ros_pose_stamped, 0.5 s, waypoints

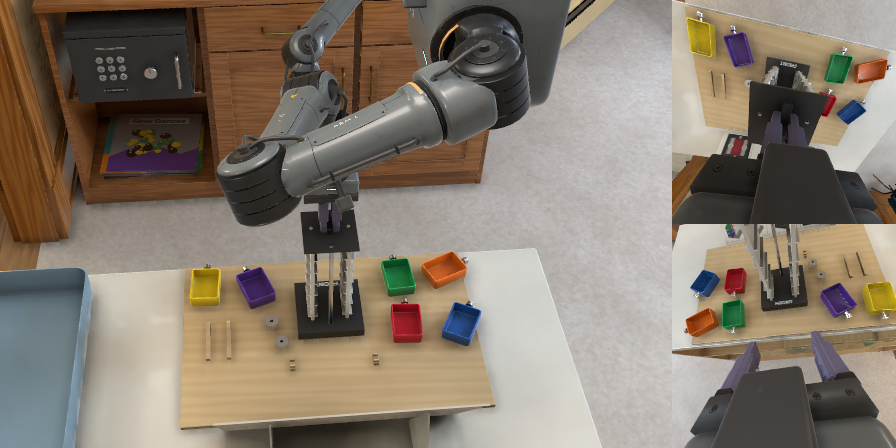R 244 -131 156, -5 71 -71, 100 7 0, 74. L 239 73 266, 1 -1 -100, -100 0 -1, 11. Base. Camera 352 1223 1449, -8 -69 -72, -100 9 1
right_pose: {position: {x: 0.2436, y: -0.1313, z: 0.1564}, orientation: {x: -0.631, y: -0.674, z: -0.262, w: 0.279}}
right_gripper: {position: 0.0740}
left_pose: {position: {x: 0.2386, y: 0.0734, z: 0.2659}, orientation: {x: -0.706, y: 0.708, z: -0.004, w: 0.000}}
left_gripper: {position: 0.0111}
base: {forward: 0.0000, left: 0.0000, turn_left: 0.000}

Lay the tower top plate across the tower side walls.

left_pose: {position: {x: 0.2388, y: 0.0728, z: 0.2560}, orientation: {x: -0.703, y: 0.711, z: 0.000, w: 0.002}}
left_gripper: {position: 0.0211}
base: {forward: 0.0000, left: 0.0001, turn_left: 0.000}
